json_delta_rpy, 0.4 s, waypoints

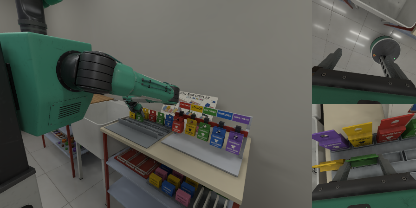R 678 -77 73, 56 -13 -82, -23 -97 0, 70. L 401 503 375, 0 0 -100, 0 -100 0, 110. Base. Camera -276 -592 481, 89 35 -28, 38 -92 6

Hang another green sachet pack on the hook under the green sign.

{"right": {"position": {"x": -0.3, "y": 0.2, "z": 0.4}, "grip": 0.58}, "left": {"position": {"x": 0.1, "y": 0.3, "z": -0.1}, "rotation": {"roll": 0.3, "pitch": 0.0, "yaw": 0.0}}, "base": {"forward": 0.0, "left": -0.1, "turn_left": 0.0}}
